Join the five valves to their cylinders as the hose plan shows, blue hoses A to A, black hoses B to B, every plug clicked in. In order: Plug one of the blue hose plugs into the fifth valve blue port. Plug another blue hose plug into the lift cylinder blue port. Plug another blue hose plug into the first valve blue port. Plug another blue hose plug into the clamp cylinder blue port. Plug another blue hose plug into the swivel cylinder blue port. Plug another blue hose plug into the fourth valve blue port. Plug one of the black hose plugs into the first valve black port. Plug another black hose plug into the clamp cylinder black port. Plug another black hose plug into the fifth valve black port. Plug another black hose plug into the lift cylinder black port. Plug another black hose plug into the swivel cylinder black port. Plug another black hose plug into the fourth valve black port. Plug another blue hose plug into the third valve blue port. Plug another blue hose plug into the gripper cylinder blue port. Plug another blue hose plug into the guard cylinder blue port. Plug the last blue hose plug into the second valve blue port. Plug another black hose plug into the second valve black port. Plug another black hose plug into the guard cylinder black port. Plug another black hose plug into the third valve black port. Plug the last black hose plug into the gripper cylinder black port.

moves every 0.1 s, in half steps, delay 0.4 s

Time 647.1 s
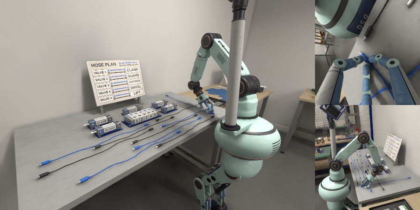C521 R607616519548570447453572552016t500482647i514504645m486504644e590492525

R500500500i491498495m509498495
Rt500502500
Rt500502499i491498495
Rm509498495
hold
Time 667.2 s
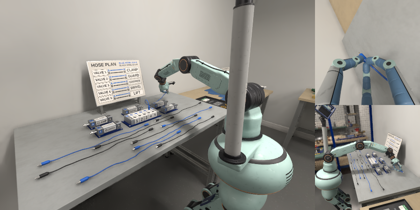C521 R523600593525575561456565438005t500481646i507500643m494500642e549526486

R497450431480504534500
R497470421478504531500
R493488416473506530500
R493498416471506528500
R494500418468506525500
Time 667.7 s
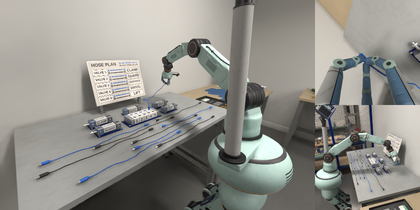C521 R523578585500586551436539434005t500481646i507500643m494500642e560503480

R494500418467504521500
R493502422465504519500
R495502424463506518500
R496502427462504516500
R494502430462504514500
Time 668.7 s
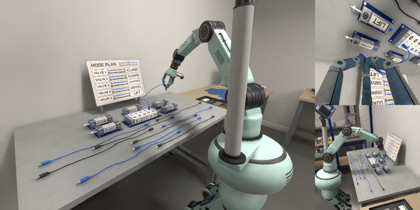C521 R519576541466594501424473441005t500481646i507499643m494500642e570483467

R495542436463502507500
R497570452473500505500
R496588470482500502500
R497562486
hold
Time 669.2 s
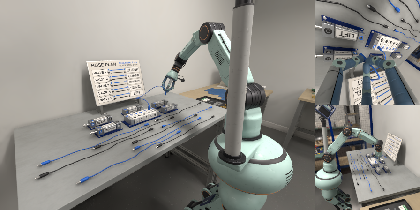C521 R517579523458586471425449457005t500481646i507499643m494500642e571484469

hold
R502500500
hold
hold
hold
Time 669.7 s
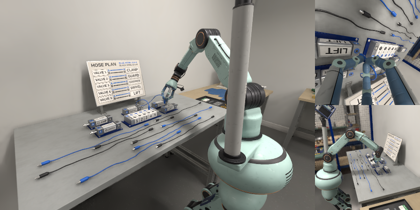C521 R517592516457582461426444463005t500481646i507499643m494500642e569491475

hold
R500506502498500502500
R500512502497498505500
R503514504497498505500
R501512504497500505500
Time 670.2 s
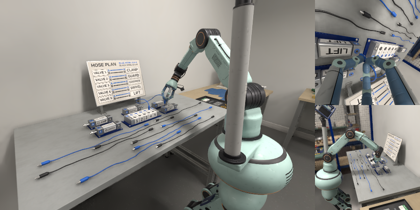C521 R517592516457582462426444463005t500481646i507499643m494500642e569491475

R494514501
R490518500
R494516499
R500516500
R502522502
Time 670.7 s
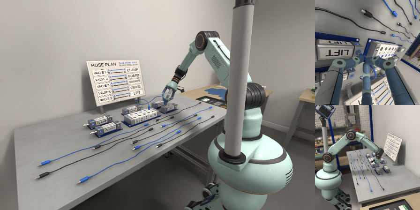C521 R517595517455579459428441464005t500481646i507499643m494500642e569493477

R502526502
R502526502i488497493m511496493
R502528502
R502526502i488495494
R502522502
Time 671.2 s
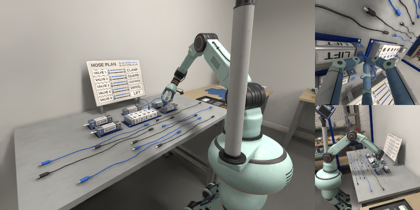C521 R516599517454579459429440464005t500481646i507501643m494502642e568496479

hold
R500516500
R495506497
R493496495
R493494495
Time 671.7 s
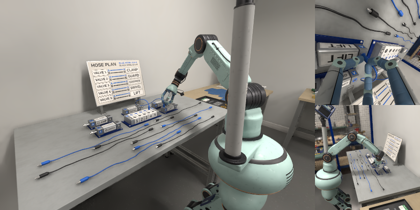C521 R517601518454579459429440464008t500481646i508505643m494506643e568497480

R496494499i488498495m512496493
Ri488499495m513498493
Ri487499494m514498492
Ri486499493
Ri485498492m515497491
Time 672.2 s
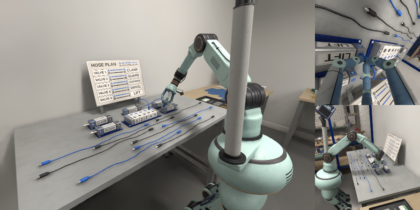C521 R516600517454579459428440464005t500481646i507499643m494500642e568496479

hold
R500500500
hold
R500498500
R500494500i485497492m515496491
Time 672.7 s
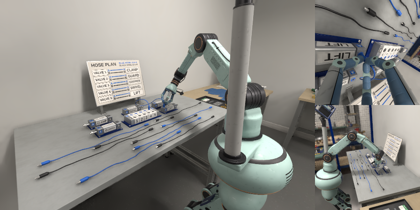C521 R516600517454579459428440464004t500481646i507499643m495500642e568496479

Rm515496490
Ri484497491m515496490
hold
Ri484497491
Ri484496491
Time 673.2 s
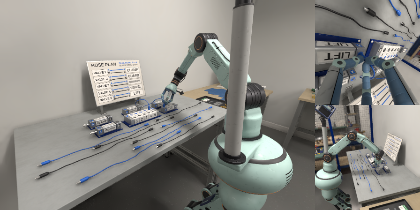C521 R516599517454579459428440464005t500481646i507497643m495498642e568496479

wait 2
R500496500i485496491
R500490500
R500484500i484496491
R500478500
R502474500
R502472502
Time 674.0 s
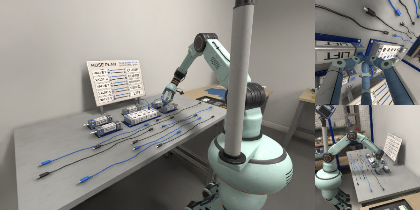C521 R516599517454579459428440464007t500480647i506495643m494497642e568496478

R502482500i485497491
Rm516498490
Rm516497490
Rm516496490
hold
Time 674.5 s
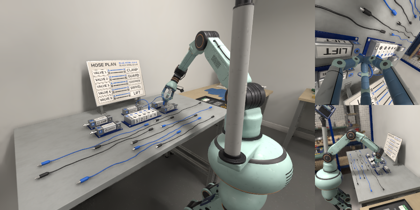C521 R516594517454579459428440464008t500481646i506494643m494495642e569493477

hold
Rm516496490
hold
hold
R498502500502498489500
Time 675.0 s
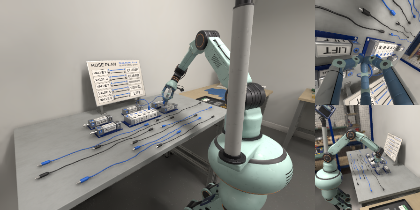C521 R516593517454579459428440464008t500481647i506493643m494494642e569493476

R498504498504496479500
R495506497506496476500
R495508497504496477500
R491510498503498485500
R492514500
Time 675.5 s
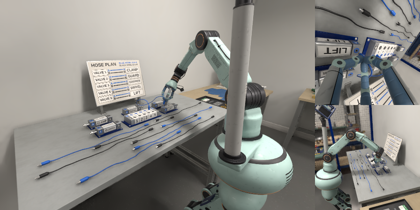C521 R516593517457581459427443464009t500480647i506493643m494494642e568493476

R496516499
R500518500
R502522500i484497491m516496490
R500526502m516495490
R500530502
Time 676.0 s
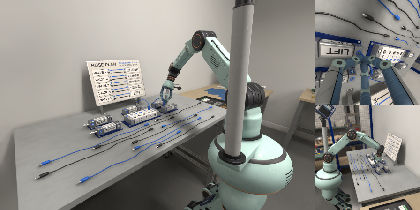C521 R515596517471588461420456460009t500480647i506493643m494494642e564494475

R502532500m516495489
R504530499
R504532497
R506532499
R506530501
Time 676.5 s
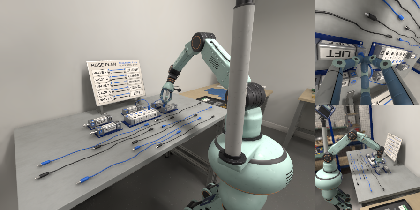C521 R515599517471588461420456460008t500481646i507494644m495495642e563495476

R503530504
R499530504
R496528501
R494528499
R495526497
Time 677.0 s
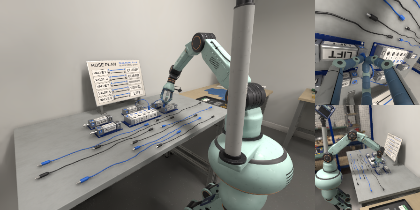C521 R516600517470587462420455460005t500481646i508498644m495499642e564496477

R497524496
R497514495
R497504495
R497500495
R497498496
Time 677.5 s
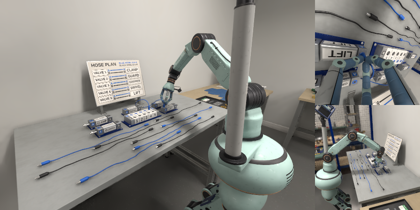C521 R516600517471587461420455460006t500481646i509497644m496498642e563496477

Rt500502499i484498491m516496489
Ri485498492
Ri484496491
hold
hold
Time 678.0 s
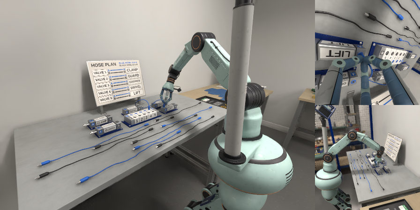C521 R515599517471588461420456460009t500480647i506493643m494494641e563495476

R500498500
R500496500
R498496500
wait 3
R500492500
R500486500
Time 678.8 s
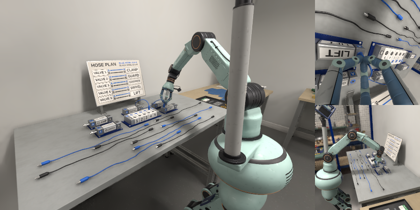C521 R515598516471588461420456460010t500480647i506492643m494493641e563495476

R500482500
R502476500
R502472500
R502478500
Rm516497489
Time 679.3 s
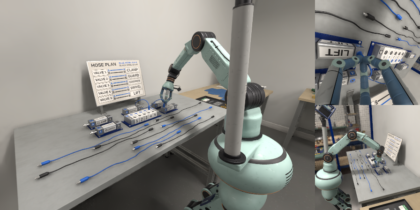C521 R514597516471588461420456460011t500480647i506491643m494492641e563494475

Rm516496489
R500500500
Rm516495489
hold
hold
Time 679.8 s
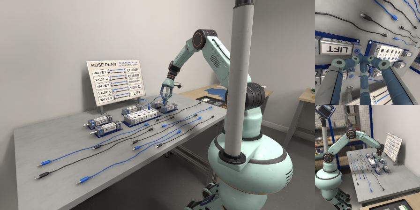C521 R515592516471588461420456460011t500480647i506491643m494492641e564492474

R502508500499498494500m516495489
R502516500498496490500
R496518501
R494518499m516495489
R496518501
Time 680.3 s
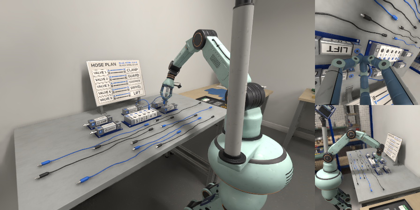C521 R515592516472588461420456460011t500480647i506491643m494492641e564492474

R500518500
R500522500m516494489
R500524500
R502530502
R502532502
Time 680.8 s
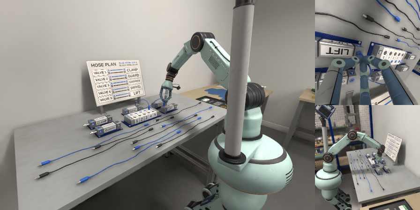C521 R514596517475588460419459459012t500480647i506491643m494492641e562495475

R504528499
R506530499
R506530501500500498500
R506530501
R505530503
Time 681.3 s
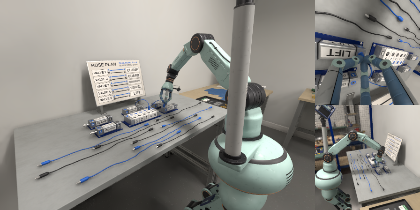C521 R515599517475588460419459459010t500480646i507492644m495493641e562497477

R501530504
R498530502
R496528499
R498526498
R499524496
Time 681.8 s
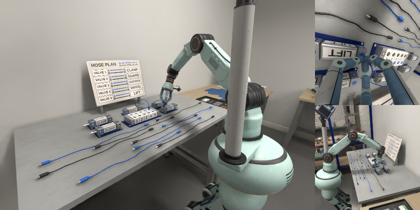C521 R515599517476588460419459459007t500482646i508495644m496496642e562497477

R499514496
R499504494
R497500495
R497498496t500502499
R500498498t500503499i484498492m515494489
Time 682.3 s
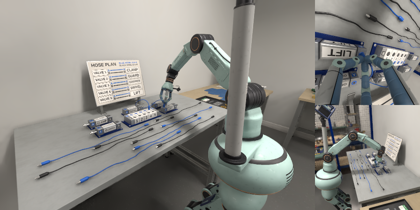C521 R515599517476589460418459459008t500481646i509494644m496494641e562497477

Rt500503499i483498491
hold
hold
R500498500
R500496500
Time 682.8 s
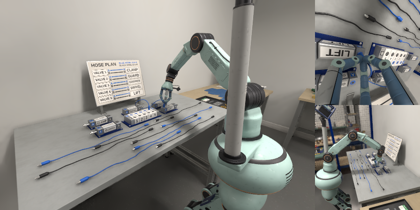C521 R514598517476589460418459459012t500479646i507491644m496491641e562496476

R500496500
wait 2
R500504500
R500510500
R500514500
R500516500
R500510498
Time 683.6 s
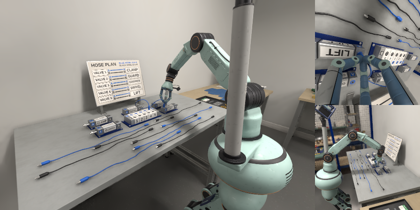C521 R514598516476589460418459459012t500479647i506491644m495491641e562496476

R500502498i483497490
hold
hold
Rt500502500i498511499m499509501
R500496502i514521503m482519507
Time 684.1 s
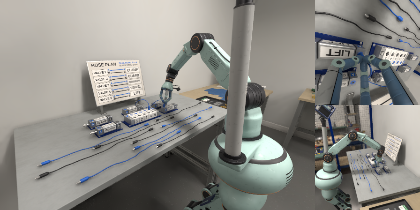C521 R514599517476589461418459459011t500480646i507491644m496492641e562496476

R509462513i515523503m480521507
R514424522i514522502m483522505
R511408512505498497500i504507501m498506501
R496412491513494493500i498497500m505498499
R473438454522490489500i496493500m506494499
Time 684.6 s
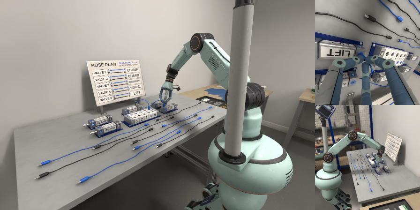C521 R515597517476589460418459459013t500481646i512503645m488503645e562496476

R457466425532488486500i496495500m504496499
R449484410535486483500
R449492408535484481500m501499500
R447498409535484481500
R447500409533486479500
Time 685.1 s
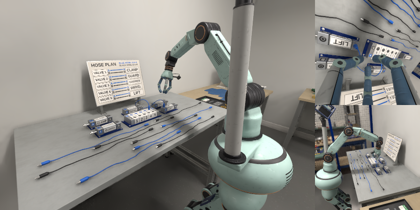C521 R513578514483594471419470450024t500481647i518511646m483511647e564485466

R447500409533486479500
R447500409532484477500
R449502408532484477500
R447504409532486475500
R449506408530486476500
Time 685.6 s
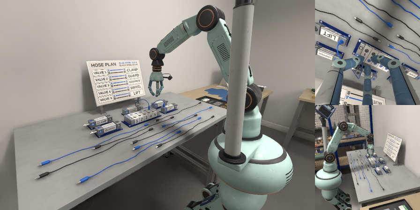C521 R500576489503600502425504434021t500481647i516510647m484510647e560473444

R449514410529486474500
R455536419529486472500
R462560432529488472500
R473582454527488474500
R485596474526490475500
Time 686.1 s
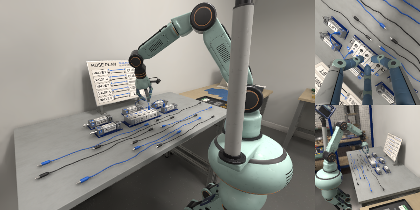C521 R486577466521592534440539431021t500481646i516510647m484509647e548474430

R496602489518492480500
R499596496510496490500
R500558500504498497500
R502522500
R502502500
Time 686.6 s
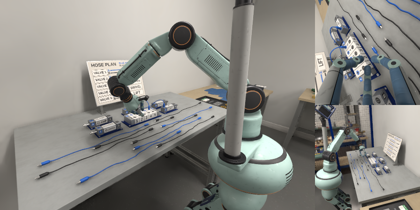C521 R479596453537572558460569439021t500481646i516510647m484509647e525493419

hold
hold
hold
R511526522500514500500
R521550543500524500500
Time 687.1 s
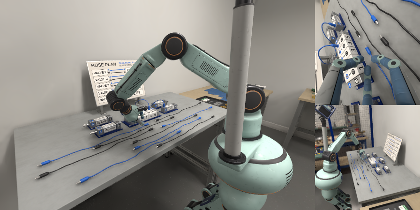C521 R479606453538570561463572441021t500481646i516510647m484509647e518503418

R520554537500518500500
R514540518
R507524505500502500500
R502512502
hold
Ri502505502m499506502
